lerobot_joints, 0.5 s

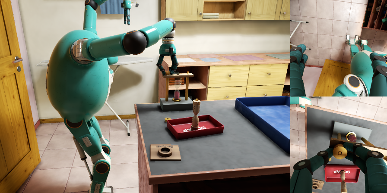R joints 92 76 -60 108 103 -99 43, 433 -260 1068, 0 0 -100, 98 20 0, 19, tips 0 -18 145, 12 17 146, -12 19 146. L joints 17 138 25 96 -36 107 -62, 289 331 1297, 0 0 -100, 0 -100 0, 126, tips 0 75 145, 12 -74 147, -12 -74 147. Torso joints 475. Base. Camera 127 -1403 1355, 15 93 -34, 99 -17 -1
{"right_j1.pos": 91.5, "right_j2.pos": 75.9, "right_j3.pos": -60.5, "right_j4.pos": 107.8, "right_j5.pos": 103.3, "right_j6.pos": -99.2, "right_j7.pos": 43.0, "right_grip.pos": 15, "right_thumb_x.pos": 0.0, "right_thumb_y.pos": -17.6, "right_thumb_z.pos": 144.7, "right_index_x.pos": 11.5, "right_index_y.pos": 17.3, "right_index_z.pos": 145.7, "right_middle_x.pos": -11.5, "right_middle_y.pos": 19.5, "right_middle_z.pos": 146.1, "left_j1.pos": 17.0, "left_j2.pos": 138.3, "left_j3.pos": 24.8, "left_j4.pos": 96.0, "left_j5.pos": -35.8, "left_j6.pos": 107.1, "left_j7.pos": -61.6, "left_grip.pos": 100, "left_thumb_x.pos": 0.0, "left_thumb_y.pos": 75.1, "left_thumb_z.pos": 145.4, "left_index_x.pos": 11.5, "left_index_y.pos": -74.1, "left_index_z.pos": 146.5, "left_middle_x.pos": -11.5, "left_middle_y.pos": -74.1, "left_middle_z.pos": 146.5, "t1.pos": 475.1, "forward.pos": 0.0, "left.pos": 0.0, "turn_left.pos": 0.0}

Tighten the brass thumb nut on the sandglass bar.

{"right_j1.pos": 91.1, "right_j2.pos": 75.7, "right_j3.pos": -59.9, "right_j4.pos": 107.7, "right_j5.pos": 103.1, "right_j6.pos": -99.5, "right_j7.pos": 41.4, "right_grip.pos": 3, "right_thumb_x.pos": 0.0, "right_thumb_y.pos": 2.3, "right_thumb_z.pos": 135.7, "right_index_x.pos": 11.5, "right_index_y.pos": 2.4, "right_index_z.pos": 140.7, "right_middle_x.pos": -11.5, "right_middle_y.pos": 3.0, "right_middle_z.pos": 140.1, "left_j1.pos": 17.0, "left_j2.pos": 138.3, "left_j3.pos": 24.8, "left_j4.pos": 96.1, "left_j5.pos": -35.8, "left_j6.pos": 107.1, "left_j7.pos": -61.6, "left_grip.pos": 100, "left_thumb_x.pos": 0.0, "left_thumb_y.pos": 75.1, "left_thumb_z.pos": 145.4, "left_index_x.pos": 11.5, "left_index_y.pos": -74.1, "left_index_z.pos": 146.5, "left_middle_x.pos": -11.5, "left_middle_y.pos": -74.1, "left_middle_z.pos": 146.5, "t1.pos": 475.2, "forward.pos": 0.0, "left.pos": 0.0, "turn_left.pos": 0.0}
